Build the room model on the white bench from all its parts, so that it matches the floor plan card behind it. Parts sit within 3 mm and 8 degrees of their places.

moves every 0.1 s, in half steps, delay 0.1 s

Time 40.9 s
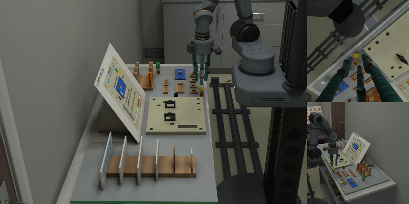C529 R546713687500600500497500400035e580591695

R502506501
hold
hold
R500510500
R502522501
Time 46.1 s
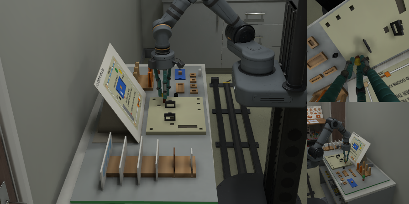C529 R502720669501600497516497401021e543607683

hold
hold
R502502501500500500500
R503502500500500500510
hold
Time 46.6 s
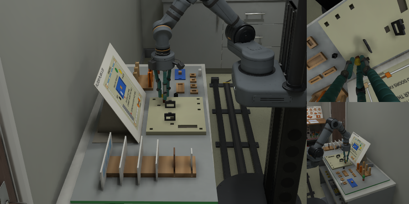C529 R502721669500600497516497401021e543607683

R500500500
hold
hold
hold
R500482500
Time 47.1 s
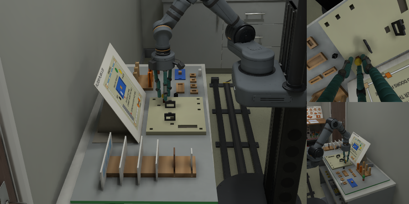C529 R502721669501600497516497401031e543607683

R500460500
R500446507500502500500
R499444519500504500504
R497452540501508498500
R495466564501512498500
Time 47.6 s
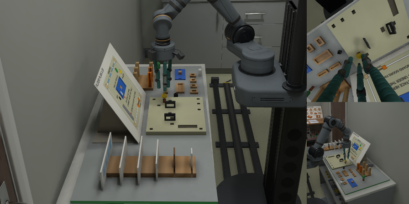C529 R502709672500600497514497401035e548603686

R492480591500516500500e514502545
R491490610502520501500e510506550
R494496620503524500500e502510551
R492500621503526500500
R491502623502528501500
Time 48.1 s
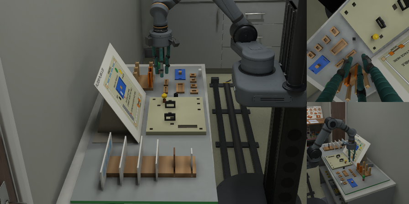C529 R500705702500600498493498400036e551603700

R491502623502528501500
R491500623503528500500
R490500622503526500500
R489500619503524500500
R492502616504522501500
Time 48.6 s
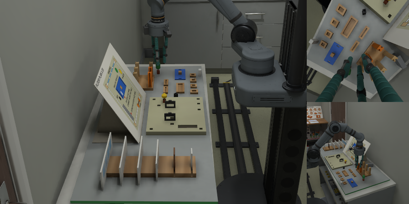C529 R498705736500600498468499405036e547608716

R494508600503516502500
R495514578502510501500
R496522546502506501500
R496526522
R498516506
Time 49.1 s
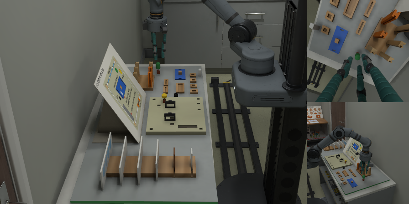C529 R497710754500600499459499409036e544615726

R500504500503502500500
hold
hold
R500514500500496500500e502512504
R502528501
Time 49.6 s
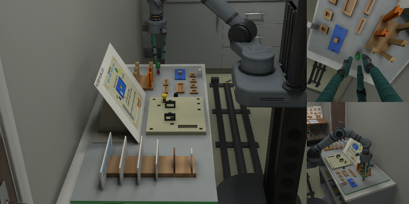C529 R497712754500600500460500409036e544616726

R502540501500496500500
R498546499
R498540499500500500500
R500530500
R500516500
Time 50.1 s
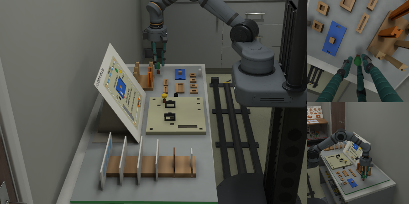C529 R497722754501600500461500408036e541621727

hold
R500498500
R500498500500500500464
hold
hold
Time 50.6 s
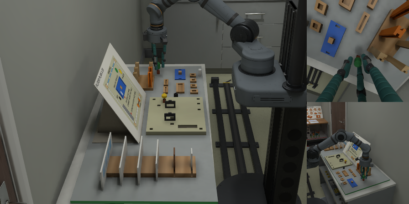C529 R497722754500600500461500408032e541621727

hold
hold
hold
hold
hold
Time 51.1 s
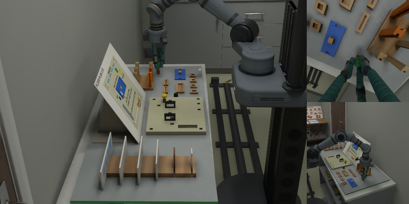C529 R497723754500600500461500408022e541621727

hold
hold
R500480500
R501458498
R504440491
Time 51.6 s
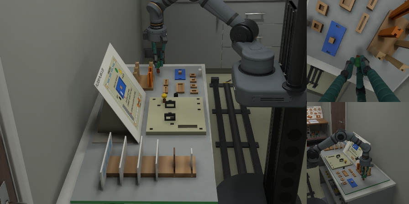C529 R497718754500600500461500408022e542619727

R505436479500502500500
R510442463500504500500
R514452448
R518464431498504499500
R522476417
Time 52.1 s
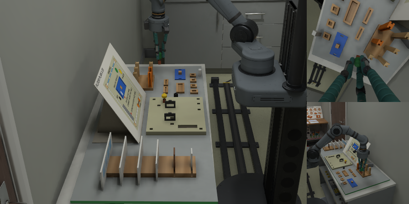C529 R500704742499600500458500409022e550608718

R524486401498504499500
R526494387498506499500
R523498378498508499500e525478446
R516500375498508499500e516486447
R506500375498508499500e504490448
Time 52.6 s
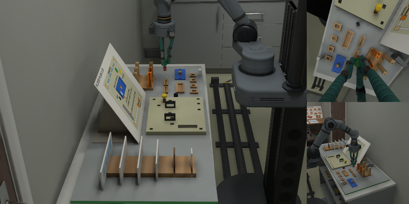C529 R506702712499600501453500412022e557600703

R495500372497506498500e491494448
R484500374497506498500
R478500375498506499500
R472502377499506502500
R470504383499506502500
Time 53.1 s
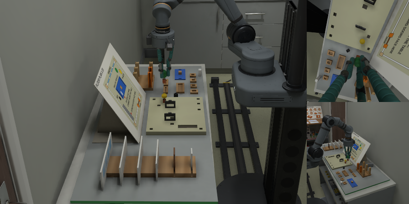C529 R501702678500600500448500415022e551600688

R474512401
R479524425498502499500
R488540456497502500500
R495552484
R500552497
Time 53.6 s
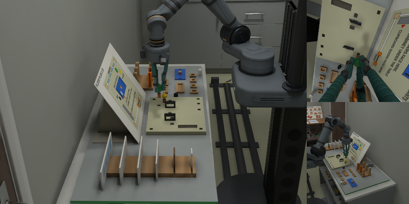C529 R496710660501600500445500416022e542605678

R500544500e491522498
R500526500
hold
hold
hold
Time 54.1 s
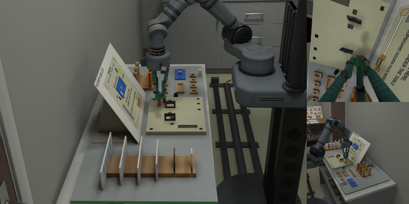C529 R496716660500600499445499416022e540608678

hold
R499502504500502500500
R497504508500504500500
R497504510500506500500
R497504508497506500500
R498508506
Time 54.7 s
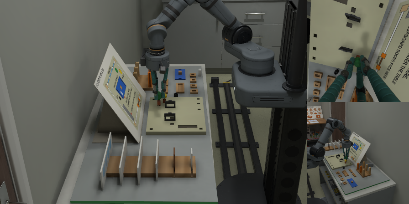C529 R496717662500600499442499418022e540608679

R500510503500502500500
R500512500
R500512500
R500510500
hold
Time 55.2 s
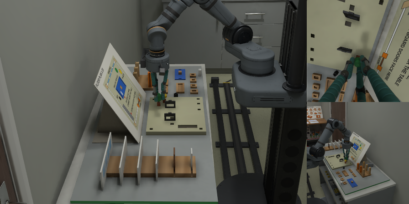C529 R496720662500600499442499419022e539609679

hold
R500502500500500500510
R500502500500500500509
hold
hold
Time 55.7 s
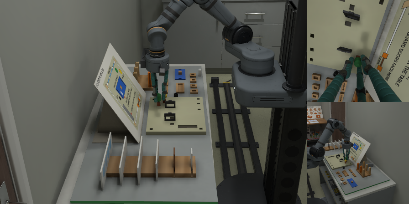C529 R496720662500600499442499419031e539609679

hold
hold
R500480500
R500460500
R502450501500498500500
R504452505500496500507
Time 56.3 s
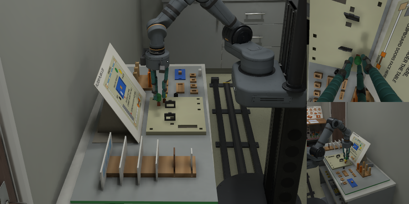C529 R496714662500600498442498419031e542606680

R513462522500490500500
R530474544501480498500
R548488570501464498500
R560496587500450500500
R567498594500440500500
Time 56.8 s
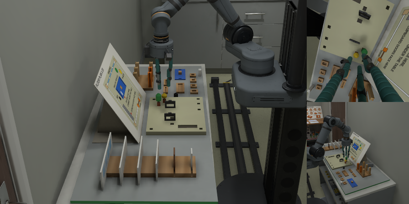C529 R504707674500600499461499408038e553600689

R569498596501434498500
R567500594501428498500
R564502592501426498500
R562500591501426498500
R562500591501426498500
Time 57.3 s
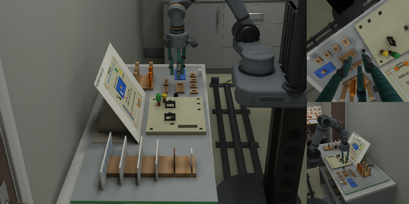C529 R522707699500600498524498403038e569596700

R562500591501426498500
R562500591503426500500
R564502595503426500500
R567504597501428498500
R564510592501438498500
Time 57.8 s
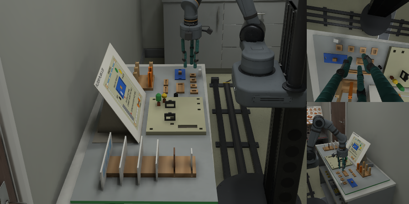C529 R538707721500600499576499435038e580595707

R557518582502448501500
R545528563502460501500
R533538547503470500500e489508532
R515542526503480500500e478510526
R503538510501488498500e479512519
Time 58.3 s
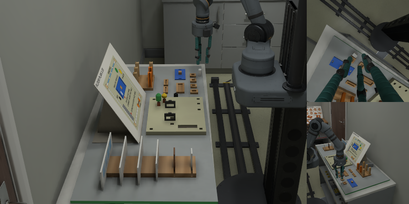C529 R552713741500600499597500475038e584597717

R502522501
hold
R500500500
hold
R500502500
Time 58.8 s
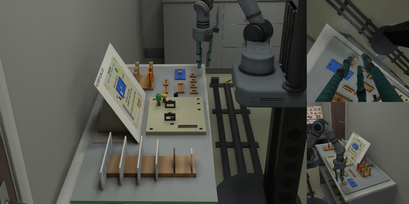C529 R553718742501600499598499480038e581599719

R501518498502500501500
R501534498503498500500
R501540498e471512516
R500536500502500501500
R500522500
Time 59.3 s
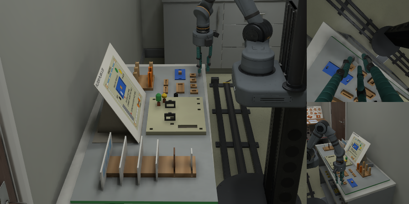C529 R553725742501600500598499481038e577601722

hold
R500500500
R500500500500500500483
hold
hold
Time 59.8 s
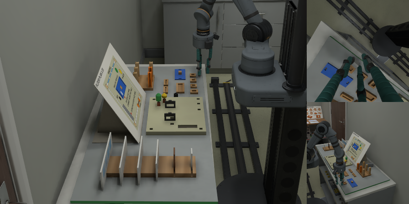C529 R553727742500600501598500481033e576602723

hold
hold
hold
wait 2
R498482499500502500500
R498460496500504500500
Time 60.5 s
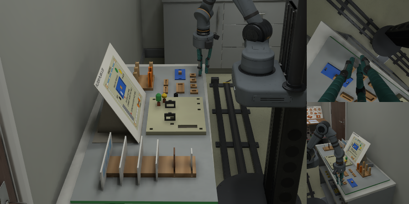C529 R553727742500600501598500480024e576601722

R495448484500508500500
R491448471500512500500
R483454455500516500500
R477462441498520499500
R468470422498524499500
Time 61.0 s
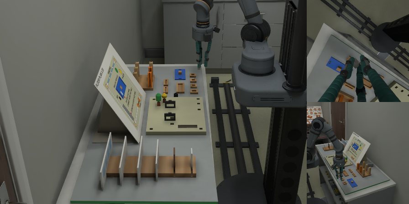C529 R550713735500600501595501470024e582594712

R463480408498530499500
R460488393498536499500
R457494386498542499500e479500465
R456498385498544499500e472504467
R458500382497546500500e466508465
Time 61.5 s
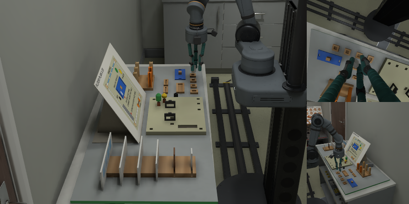C529 R540709708501600502580500440024e578593700

R454502381496548502500e460506460
R455502382496550502500
R455500382497548500500
R455500382497546500500
R455500382497546500500
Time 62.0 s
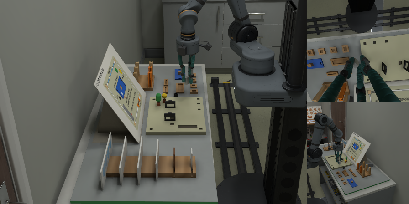C529 R528709677501600502547501412024e565595688

R455500382496544502500
R455502382496542502500
R456502385497538500500
R459508390499534502500
R462516400499528502500
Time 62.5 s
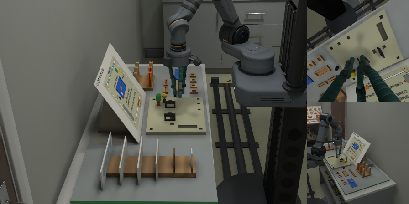C529 R515709646501600500509500400024e550599670

R470530426499520502500
R479540455499514502500
R490544480
R496540495496502502500
R500524500
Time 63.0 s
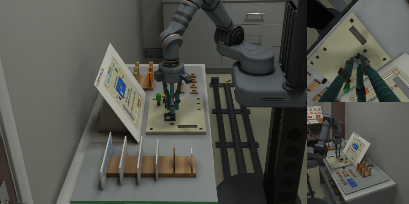C529 R510718631501600501495501400024e542605660

R500508503
hold
hold
R500500500
R498504499
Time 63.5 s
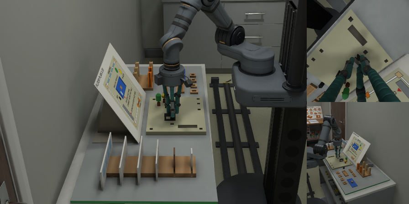C529 R510721631501600499494499400024e541607660

R498508499502498501500
R498510499
R500512500
R500512500
R500510500
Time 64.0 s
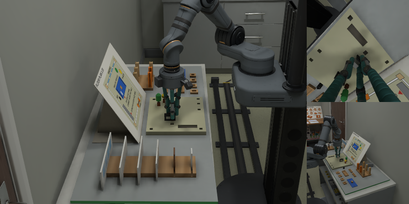C529 R510723631500600500495500400024e541608658

hold
hold
R500500500500500500508
hold
hold
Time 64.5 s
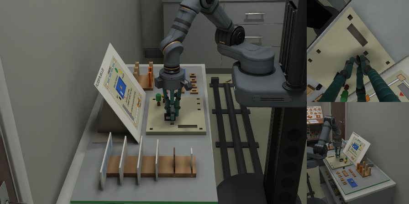C529 R510724631500600500495500400029e540608658

hold
hold
hold
R500480500
R502460501500502500500
R501450506500508500500
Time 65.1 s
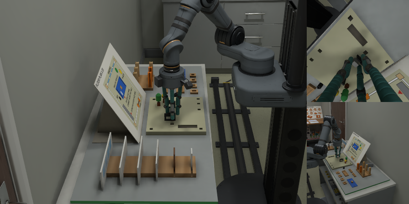C529 R510721631500600500495500400032e541607659

R500452517500518500495
R502462541500540500500
R505476564500558500500
R509488572500568497500
R507496568500574497500
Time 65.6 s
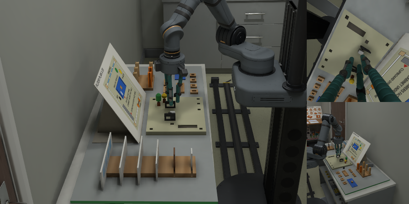C529 R511711641500600499462499408027e547601668

R505500564501576498500
R506500562501576498500
R505500561500576500500
R505500561502574501500e519500531
R504500558501574498500
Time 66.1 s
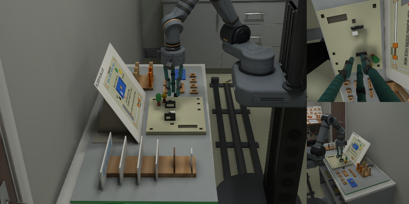C529 R512711660500600499407500462027e553599680

R506500556501576498500
R506502559501576498500
R505504561500574500500
R505508564502574501500
R506512566502574501500
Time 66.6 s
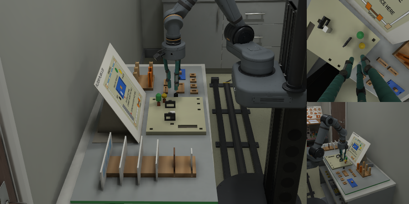C529 R514712677500600499405500533027e556599688

R506524562500568500500
R505536554501558498500e495518524
R502542534503540500500
R502538514502522501500
R500522503500508500500
